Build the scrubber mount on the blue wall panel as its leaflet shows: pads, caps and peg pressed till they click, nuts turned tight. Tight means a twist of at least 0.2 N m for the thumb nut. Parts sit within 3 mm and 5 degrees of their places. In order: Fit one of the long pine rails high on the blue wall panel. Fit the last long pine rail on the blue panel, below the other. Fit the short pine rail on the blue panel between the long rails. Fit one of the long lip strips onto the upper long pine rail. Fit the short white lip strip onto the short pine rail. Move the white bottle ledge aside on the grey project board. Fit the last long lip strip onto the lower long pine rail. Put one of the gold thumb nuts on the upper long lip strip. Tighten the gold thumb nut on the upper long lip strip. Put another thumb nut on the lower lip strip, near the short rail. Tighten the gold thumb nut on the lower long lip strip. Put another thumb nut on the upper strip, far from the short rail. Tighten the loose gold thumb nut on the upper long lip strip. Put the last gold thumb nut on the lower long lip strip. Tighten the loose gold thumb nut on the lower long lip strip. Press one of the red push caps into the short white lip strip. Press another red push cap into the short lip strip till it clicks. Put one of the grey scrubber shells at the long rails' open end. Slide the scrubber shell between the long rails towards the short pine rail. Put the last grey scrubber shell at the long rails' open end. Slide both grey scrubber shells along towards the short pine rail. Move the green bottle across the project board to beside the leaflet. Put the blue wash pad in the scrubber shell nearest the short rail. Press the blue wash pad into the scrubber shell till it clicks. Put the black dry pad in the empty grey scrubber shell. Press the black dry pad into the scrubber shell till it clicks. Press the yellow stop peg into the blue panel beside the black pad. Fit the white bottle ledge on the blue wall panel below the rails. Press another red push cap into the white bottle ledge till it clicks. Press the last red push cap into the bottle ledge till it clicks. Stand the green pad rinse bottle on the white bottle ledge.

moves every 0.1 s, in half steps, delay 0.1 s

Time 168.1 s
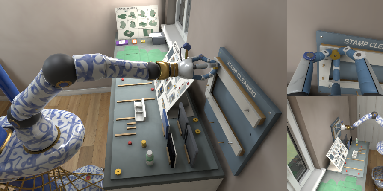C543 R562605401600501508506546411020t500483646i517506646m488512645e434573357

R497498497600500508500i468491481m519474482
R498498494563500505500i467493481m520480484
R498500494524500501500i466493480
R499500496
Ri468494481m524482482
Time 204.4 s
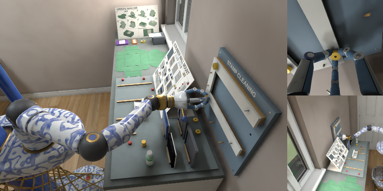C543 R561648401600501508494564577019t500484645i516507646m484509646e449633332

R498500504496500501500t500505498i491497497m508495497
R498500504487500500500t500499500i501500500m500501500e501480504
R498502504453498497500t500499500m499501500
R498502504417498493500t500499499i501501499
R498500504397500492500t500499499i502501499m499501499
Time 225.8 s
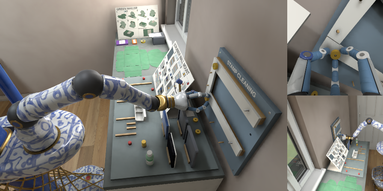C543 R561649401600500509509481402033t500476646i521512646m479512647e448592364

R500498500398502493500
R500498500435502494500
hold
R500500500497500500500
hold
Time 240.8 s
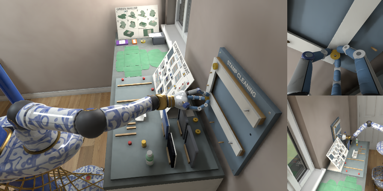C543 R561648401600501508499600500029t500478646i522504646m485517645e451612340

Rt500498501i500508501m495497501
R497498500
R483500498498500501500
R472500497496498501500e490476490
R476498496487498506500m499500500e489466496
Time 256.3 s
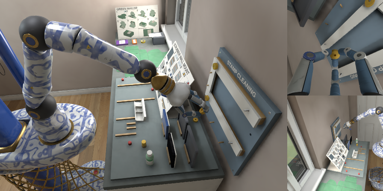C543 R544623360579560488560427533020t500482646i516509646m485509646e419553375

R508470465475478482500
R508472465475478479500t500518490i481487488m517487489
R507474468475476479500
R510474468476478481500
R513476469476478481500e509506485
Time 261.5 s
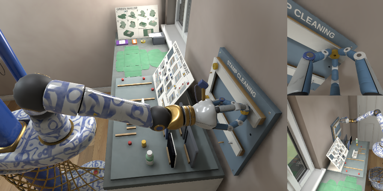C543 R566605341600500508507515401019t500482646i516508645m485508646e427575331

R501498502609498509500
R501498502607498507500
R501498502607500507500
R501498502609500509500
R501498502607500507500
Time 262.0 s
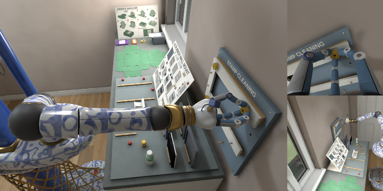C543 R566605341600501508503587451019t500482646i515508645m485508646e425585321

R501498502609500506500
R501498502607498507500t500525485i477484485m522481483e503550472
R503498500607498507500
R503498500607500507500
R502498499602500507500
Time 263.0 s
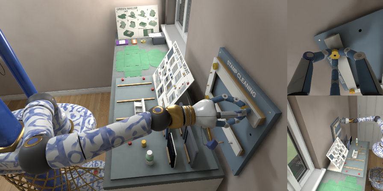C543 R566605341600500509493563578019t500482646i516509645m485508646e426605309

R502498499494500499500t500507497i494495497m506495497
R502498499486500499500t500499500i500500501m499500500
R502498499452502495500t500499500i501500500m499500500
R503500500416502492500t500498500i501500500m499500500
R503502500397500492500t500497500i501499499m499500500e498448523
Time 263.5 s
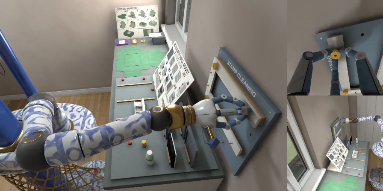C543 R566604341600500508496584553024t500480646i518510646m483509646e425601311

R500502500393500493500t500496500i502501499m497502500
R499500498391502491500m497502499
R500500500391500491500t500499500
R500500500391500491500t500499500m498501500
R500500500394500491500i501501501m499501501e503448539
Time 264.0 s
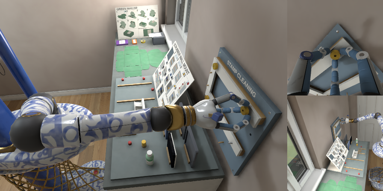C543 R566605341600500508504591458030t500477646i520511645m480511646e425588318

R500500500394500491500t500499500i501501501m499501501
R500498500394502491500i501501501
R500498500394502491500
R500498500393500493500t500499500
R500500500393500493500
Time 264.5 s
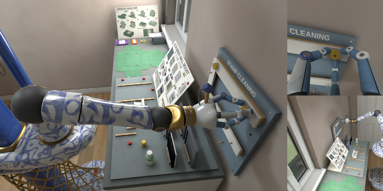C543 R566605341600500509509514401033t500476646i521512647m479512646e427576330

R500500500394502491500
R500498500394502491500
R500498500391502491500
R500498500391500491500
R500500500394500491500
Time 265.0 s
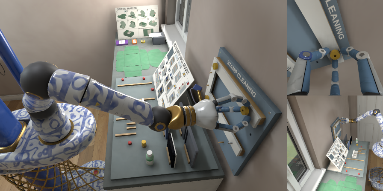C543 R566605341600500508506431428033t500475646i521512647m479512646e430569341

R500500500394502491500
R500500500393502493500
R500498500391502491500
R500498500391502491500
R500500500394500491500
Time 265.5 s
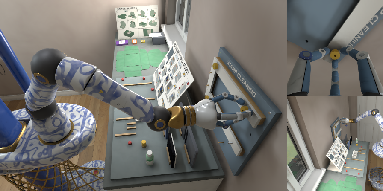C543 R566605341600500508498402519033t500475646i521512647m479512646e433566351

R500500500394500491500i501500500
R500500500391502491500
R501500502391502491500
R500500500391502491500
R500500500393502490500
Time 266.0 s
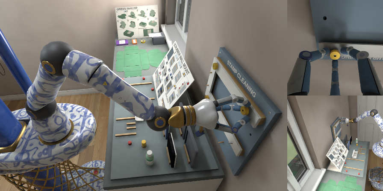C543 R566605341600500508492472596034t500475646i522512647m479512646e436565361

R500500500394500491500
R500500500393500493500
R500500500391502491500
R498500501399502490500
R500500500435500494500
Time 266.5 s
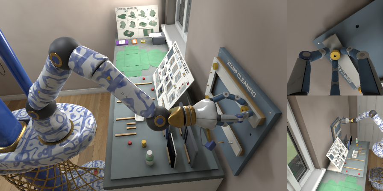C543 R566605341600500508494564577034t500475646i522512647m479512646e439566368

R500498500
hold
hold
hold
hold
R500500500503500500500t500504500i496498500m504498500
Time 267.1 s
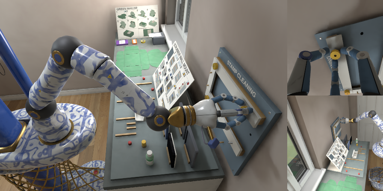C543 R566605341600500508494571570034t500475646i522512647m479512646e439566369

R500502500506500501500
R499502498507500502500t500504500i495498500m504498500
R499500498514500501500t500504500i495498500m504498500
R500498500542500504500t500504500i496498500m504498500
R500498500575500506500t500504500i495497500m500499500
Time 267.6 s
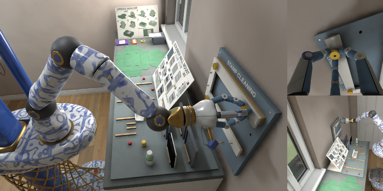C543 R566605341600500508493564577024t500480646i517510647m483510647e439566368

R500498500597500508500t500504498i494496497m506495497
R500500500606500509500t500512494i483490490m516488490
R500500500607500510500t500520489i473485481m527483481
R499500498607500510500t500522488i472484480m528482480
R499500498607500510500m526483481
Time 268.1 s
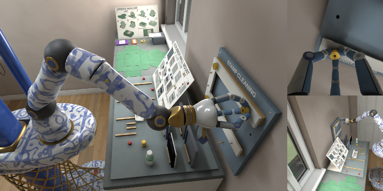C543 R566605341600501508493478597019t500482646i515509646m485510646e437565363

R499500498609500509500
R497502497609500509500i474485481e488504463
R497502497609500509500
R497502497606498509500
R499502498609498509500
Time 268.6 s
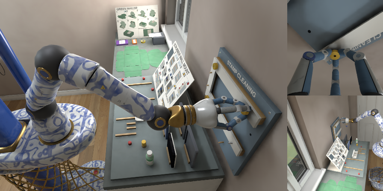C543 R566605341600500508498403525019t500482646i514509646m486510646e433566353

R499502498609500509500
R497502500609500509500
R497502500609500509500i474484481m525481481
R499502498609498509500
R497502500609498509500
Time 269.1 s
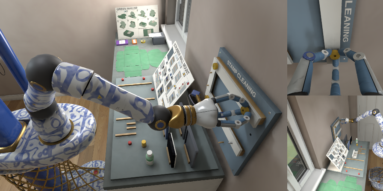C543 R566605341600500508505420440019t500482646i514509646m486510646e431567346

R497502500607500510500
R497502500609500509500e485526447
R497502500609500509500
R497502500607500507500
R498500501607500507500
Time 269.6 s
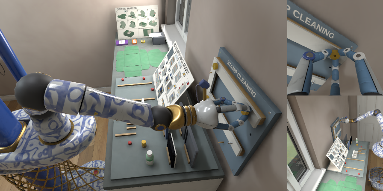C543 R566605341600500508508517402019t500482646i514509646m485509646e427575331

R498500501609498509500
R497500500609498509500
R497500500609500509500
R497500500609500509500
R497500500609500509500
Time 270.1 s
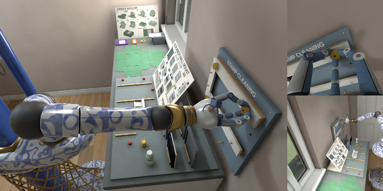C543 R566605341600501508503588452019t500482646i514509646m485509646e426584321

R497500500607500507500
R497498500607500507500e500546472
R497498500609500509500
R497498500609500509500
R497498500602500507500t500521488i475483481m524481481
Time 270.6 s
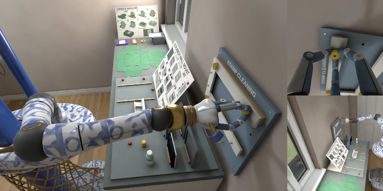C543 R566605341600501509495588547019t500482646i514509646m485510646e425596313

R497498500563500505500
R497498500524500501500
hold
hold
R497498500496500501500t500516491i480486486m519486487
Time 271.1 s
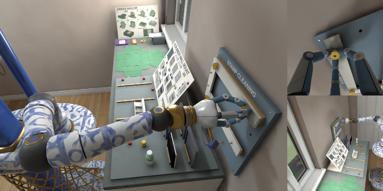C543 R566605341600500509493563577019t500482646i514509646m485509646e426604310

R497498500486500499500t500506498i493495497m507494497
R497498500452500495500t500499500i501500500m499500500
R499500498418502492500t500499500i501500500m499501500
R499500498399502490500t500498499i501500499m499501499e496446524
R499500498393500493500t500498500i501499499m499501499
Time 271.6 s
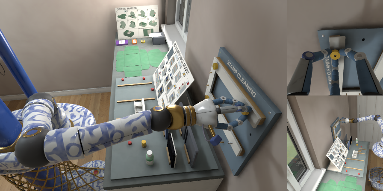C543 R566605341600500508497589546024t500480646i516511647m483511647e426600311

R498500501390500492500t500496500i503501499m498502499
R500500500391500491500m498502500
R502500499394500491500t500499500i502501500m498501500
R500500500394502491500t500499500i503501500m498500500
R500500503394500491500i502501501
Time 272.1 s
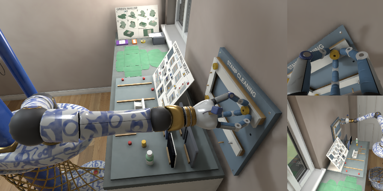C543 R566605341600500508505581441030t500477646i519512646m480512646e426585321

R500500500393500493500t500499501m498500501
R500500500393500493500t500499501
R500498500393500490500i501500500e510452556
R500498500394500491500
R500498500394502491500
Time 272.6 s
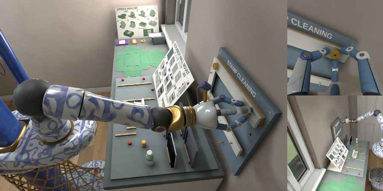C543 R566605341600500509509494401034t500475647i522513647m478513647e428573334

R500500500394502491500
R500500500393502493500
R500500500393502493500
R500500500394500491500
R500500500391500491500
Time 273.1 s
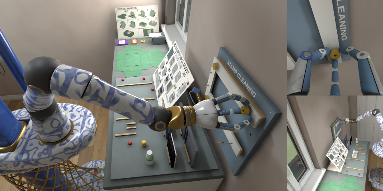C543 R566605341600500508505419442034t500475647i522512647m478512647e431568344

R500500500391500491500
R501498502394502491500
R500500500393502490500
R500500500391500491500
R500498500391500491500
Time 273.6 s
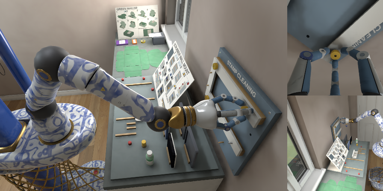C543 R566605341600500509496411546034t500475647i522512647m478512647e434566355

R500498500391502491500
R500500500391502491500
R500500500394502491500
R500500500394500491500
R500500500391500491500
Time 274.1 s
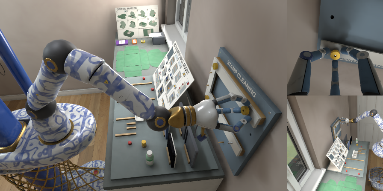C543 R566605341600500508492481598034t500475647i522512647m478512647e437565362

R500500500391500491500
R500500500393500490500
R500500500399500490500
R500500500435502494500
hold
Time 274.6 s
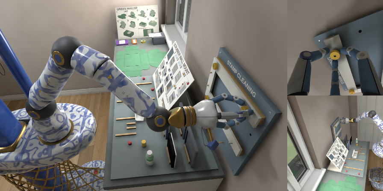C543 R566605341600501509493568573034t500475647i522512647m478512647e439566369

hold
hold
R500498500503500500500t500505500i496498500m505497500
R500498500506500501500
R500500500508500501500t500505500i496498500m505497500
R500500500514500501500t500505500i496497500m505497500
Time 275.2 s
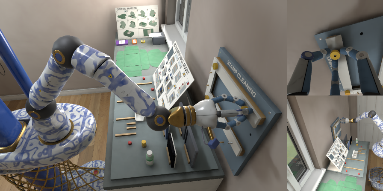C543 R566605341600500508494570572027t500479647i519511647m481511647e440566369

R500500500544500503500t500503500i496497500m501500499
R500500500575500506500t500500499i496497500
R500500500596500509500t500506497i494497497m508495496
R500500500606500509500t500515493i484492491m519488490
R500498500607500507500t500522489i474488483m528482482
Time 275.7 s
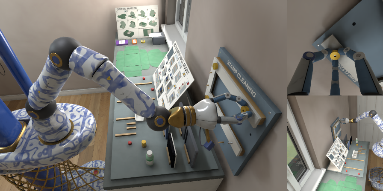C543 R566605341600501508492518598021t500482646i517507647m483510647e438565365

R500498500609498509500t500524487i471488480m529481479
R497498500609498509500e486500465
R497498500609500509500t500522488m528480480
R497498500607500510500i471490481
R497498500607498510500m527479480
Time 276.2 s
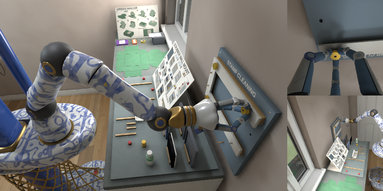C543 R566605341600500507495434575018t500484646i516506646m485511646e435565358

R499498498609498509500
R499498498609500509500
R497498497607500507500
R497498497607500507500i470491481m527479480
R497498497609500509500
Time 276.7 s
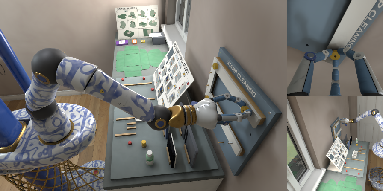C543 R566605341600501508502401486019t500484646i516506646m485510646e433566350

R497500497609500509500e486516455
R499500496609500509500
R499502496609500509500
R499502496609500509500
R499502496607498507500
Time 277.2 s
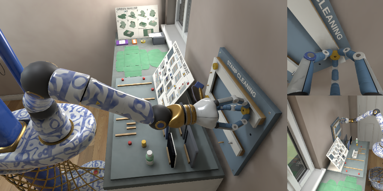C543 R566604341600501508507468406019t500484646i515508646m483510647e429571337

R499504496607498507500
R499504496609500509500
R499504498609500509500
R499504498609500509500
R499504498609500509500
